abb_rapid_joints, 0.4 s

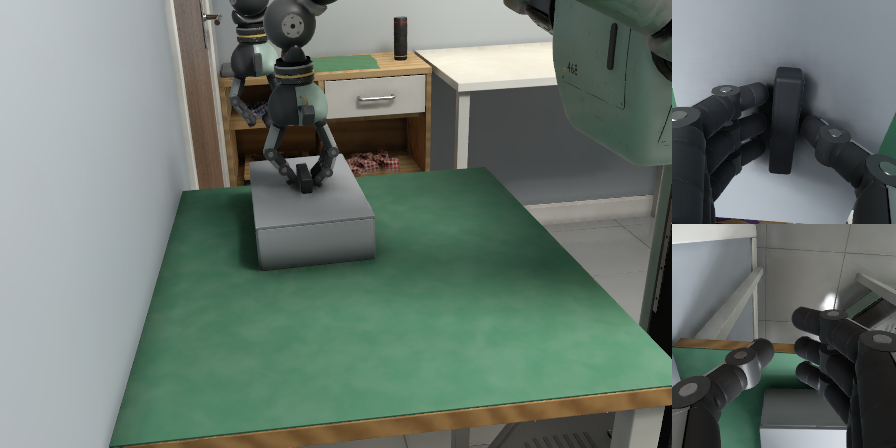R joints 125 37 -138 74 -73 33 -67, 618 -393 113, 1 0 -100, -99 -13 -1, 14, tips 0 -16 145, 23 15 147, 0 15 147, -23 15 147. L joints 120 -13 -123 70 -60 42 -1, 550 -102 93, -2 0 -100, 100 5 -2, 24, tips 0 22 144, 23 -20 147, 0 -20 146, -23 -21 146. Torso joints 604. Base. Camera 592 906 449, -8 -91 -41, -99 11 -4
T_ROB_R: MoveAbsJ [124.8,37.1,-138.1,73.7,-72.7,32.6,-67.4], vmax, fine, tool0;
T_ROB_R: g_MoveTo 13.9;
T_ROB_R: Set_thumb [0.0,-16.5,145.1];
T_ROB_R: Set_index [23.0,14.7,146.8];
T_ROB_R: Set_middle [0.0,15.1,146.9];
T_ROB_R: Set_ring [-23.0,15.2,146.9];
T_ROB_L: MoveAbsJ [120.1,-13.2,-123.5,70.1,-60.2,42.1,-1.4], vmax, fine, tool0;
T_ROB_L: g_MoveTo 23.9;
T_ROB_L: Set_thumb [0.0,21.5,144.3];
T_ROB_L: Set_index [23.0,-19.8,147.0];
T_ROB_L: Set_middle [0.0,-20.1,146.1];
T_ROB_L: Set_ring [-23.0,-20.7,146.4];
Set_torso [603.8];
Set_base [0.0,0.0,0.0];

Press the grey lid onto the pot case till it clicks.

T_ROB_R: MoveAbsJ [124.9,37.2,-138.1,73.9,-72.7,32.5,-67.3], vmax, fine, tool0;
T_ROB_R: g_MoveTo 14.2;
T_ROB_R: Set_index [23.0,14.1,146.7];
T_ROB_R: Set_middle [0.0,14.9,147.0];
T_ROB_R: Set_ring [-23.0,15.3,146.8];
T_ROB_L: MoveAbsJ [124.9,-12.3,-121.0,71.4,-62.9,45.5,-1.9], vmax, fine, tool0;
T_ROB_L: g_MoveTo 43.5;
T_ROB_L: Set_thumb [0.0,33.5,144.5];
T_ROB_L: Set_index [23.0,-30.8,146.7];
T_ROB_L: Set_middle [0.0,-31.0,146.4];
T_ROB_L: Set_ring [-23.0,-31.0,146.7];
